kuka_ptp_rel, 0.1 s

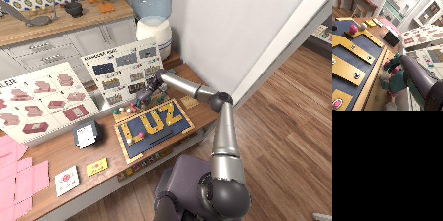R joints -16 91 83 62 -39 68 -79, 336 516 38, -17 11 -98, -80 57 20, 32, tips 15 23 124, 24 70 125, 6 70 125, -9 40 66, -21 39 60. Torso joints 688. Base. Camera 4 186 718, 46 22 -86, 44 -90 0

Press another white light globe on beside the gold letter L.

PTP_REL {A1 0.13, A2 -0.02, A3 -0.02, A4 0.21, A5 0.00, A6 -0.07, A7 0.04}
GRIP(27.6)
SET_thumb({thumb_x -0.1, thumb_y 3.9, thumb_z 0.0})
SET_index({index_x 0.0, index_y -3.8, index_z 0.0})
SET_middle({middle_x 0.0, middle_y -5.0, middle_z 0.0})
